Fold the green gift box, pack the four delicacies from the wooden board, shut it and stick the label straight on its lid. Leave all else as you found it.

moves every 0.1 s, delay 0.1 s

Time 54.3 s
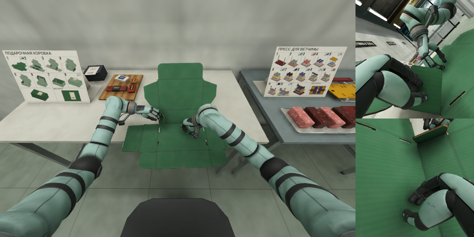C552 R514633331509599491430512570023t514523603i517556603m504562603e582605275 L473621345557582500418557500011t513473605i518449605m504450605e422605276 E500543

Ri501521501m499513502 Lm500498500
Ri501522500m499513502 L500500501
Ri500523500m499513502
R501508500499500498500i500523499m499513502 Lm499499501
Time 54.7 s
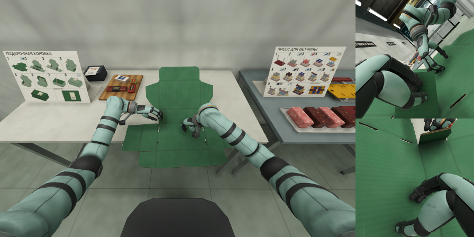C552 R514633331509599491429512570044t513508604i518563604m504567604e582604276 L473621345557582500418557500012t513473605i518449605m504449605e422605277 E500543

R501508500i500522499m499512502 L499501502
Ri500521499 L499502502
Ri500521498m500511502 L499501502
hold
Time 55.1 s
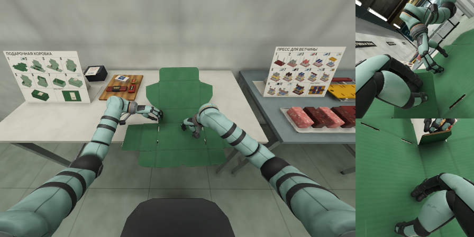C552 R514632332509599492429512570052t513508604i518572605m503573605e582604276 L473622346557582500418557500012t513473604i518449605m503448606e422605277 E500543

Rm500508501 Lm501500500
Rt500502500i500507499m500503501 L498499498
R504509497497493497500i500495500m500498500 L487496482503498500500
R508509493496485496500t500503501i500491501m500496501 L475492463508495500500e478527454
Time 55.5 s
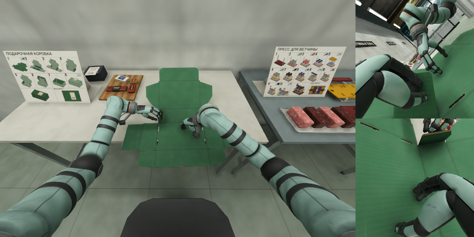C552 R514632332508599492429511570056t513508604i518581605m504572605e583605275 L472622345557582500418557500012t513473604i518449605m503448606e422605277 E500543

R507509494496483495500t500503500i501494501m500499500 L480493448513495500500e483532440
R505509497497485495500t501515498i501485502m500495500 L493497441516497500500e494531436
R504509497497490496500t502528493i502475501m500491499 L505502439519500500500e506528435
R503509497t504537487i502466498m501486498 L511505440520501500500e516523433
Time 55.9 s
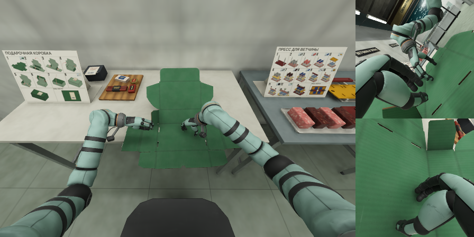C552 R516632331512599494416513553051t513514604i515583604m503571605e585602276 L465620325556581519418556504012t513473604i518449605m504448606e416618252 E500543

Rt499488502i502486501m500500501 L513507441520501500500e520516431
Ri502490500 L515509441521501500500e515508427
Ri502500501 L519514444521501500500e510499426
Ri502500501 L522520448520501500500e506491429
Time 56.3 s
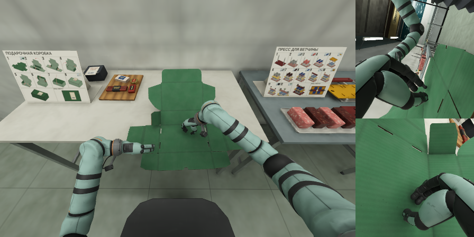C552 R516632331512599493415514550029t513523603i516565604m503564605e585602277 L470623300555571543417552522012t513473604i518449605m504448606e423625221 E500543

Ri502500502m500504501 L521526455519501500500e504486438
Ri503500502 L518531464517501501500e502485451
Rm500504501 L513537481511500501500e501490475
Ri503501501 L507538498505500500500e499499498
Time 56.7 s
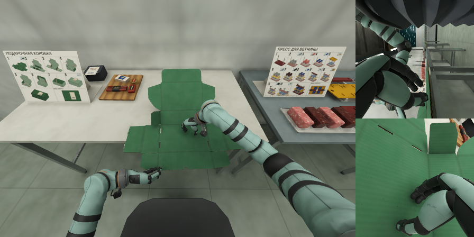C552 R516632331513599493415515550042t512511605i517566605m503567605e585602278 L479634282555556561417542536012t512473604i518449605m504448606e426620195 E500543

L503525514502501500500e496506516
Ri503502501 L500507526
L499495528499500500500
Ri502503501 L499489524498500500500
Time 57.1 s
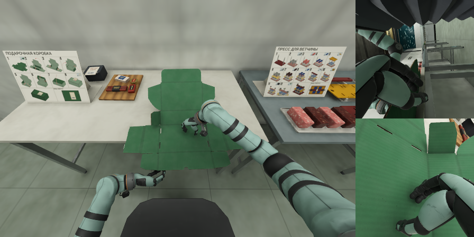C552 R516632331513599493415514550043t512511605i518565605m504567605e584602278 L480644286555553564417541538012t513473605i518449605m504448606e424621199 E500543

L499480518494499500500m499501499
Ri502504501 L500472512489499500500m499502499
L500469511482500500500
L500469514476500499500m499502500e475497537
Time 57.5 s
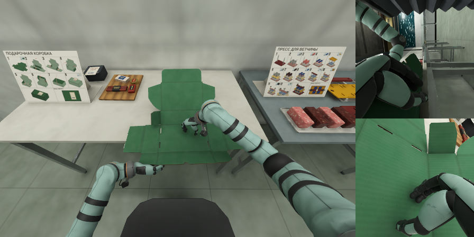C552 R516632331513599493415514550043t512511605i518566605m503568605e585602278 L480637294555558560417543535012t513473605i518449605m504448605e419622208 E500543

L500471518471500498500e475495546
Ri502505501 L499475521469500498500e475490553
L499480526470500499500m499498500e479487555
Ri503504500 L499486530472499499500m499497501
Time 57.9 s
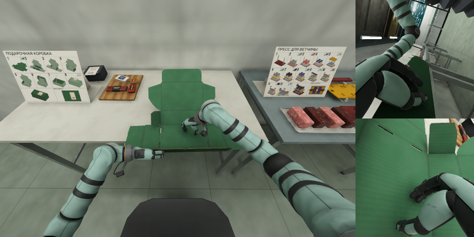C552 R516632331513599493415514550044t512511605i518567606m503569605e585602278 L480627300556576531418555515010t513473605i518449605m504452605e408620228 E500543

L499493532479499499500
Ri503504500 L497499530486500499500m500497501
Rm500500501 L489500513493500500500
Ri502505501 L479500493498499500500
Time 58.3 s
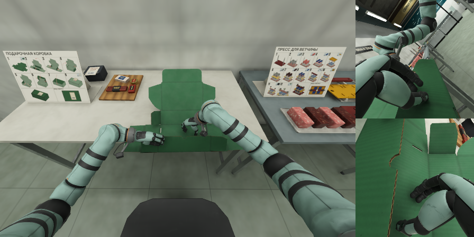C552 R516632331513599493415514550044t512511605i518567605m503569605e585602277 L479623312558582505418558496011t515472604i518449605m503449605e404614247 E500543

Ri502505501 L473501482t497502500
L472504480
Rm500499501 L473507481m500503499
L473510483m500506498
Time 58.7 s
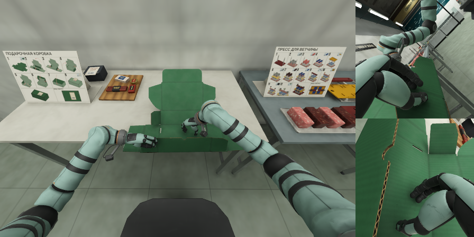C552 R516632331513599493415514550044t512511605i518567605m503569605e585602277 L469624306558582504419558494014t513473604i518449605m503444607e398612240 E500543

Ri502505501 L473509490e491497484
L475505499500501500500m500503499e493496495
L486499513500503501500
Ri502506501 L500494525500503501500
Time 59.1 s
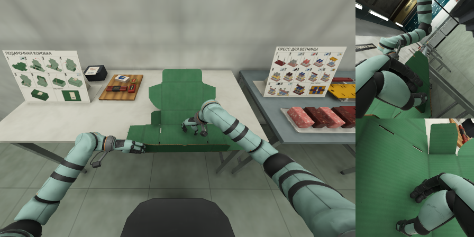C552 R516632331513599493415514550044t512511605i518567605m503568605e585602277 L457627302558582504419558495011t512473604i518449605m503449605e393610233 E500543

Rm500499501 L511491528500502500500
L518490525
L525491519m500499501
Ri502507501 L530492512m499498501
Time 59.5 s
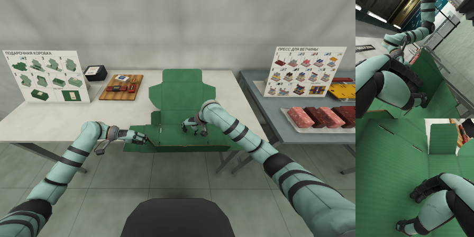C552 R516632331513599493415514550043t512511605i518566605m503568605e585602277 L461624313558582502418558498011t512473604i518449605m504451604e396609246 E500543

L531494502t501500500
Ri502508500 L530495495m500498501
L520497494m500498501
Lm500498501
